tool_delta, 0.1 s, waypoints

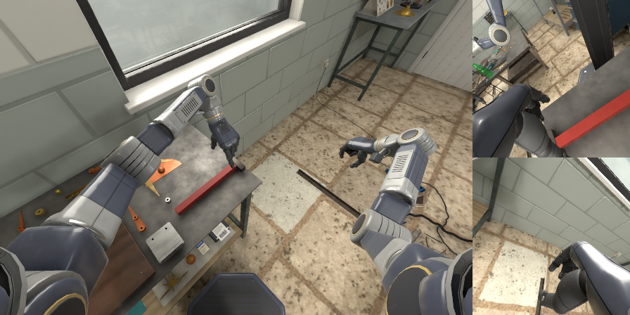R 439 619 453, 0 100 0, -48 0 88, 22, tips 15 21 124, 15 73 126, 6 43 75, -10 41 66, -21 39 59. L -47 551 422, -4 100 -3, -67 0 75, 70, tips 15 12 123, 16 -101 125, 6 -44 75, -10 -40 67, -22 -40 60. Base. Head 0 53. Camera 681, 0 80 60, 100 0 0

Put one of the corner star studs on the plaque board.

R500500500500500499499t499499500i500500499m500500500r500500499l500500500 L501500500500500500500t501500500i500496498m500500501r500500500l500501501 B499501502 E499499
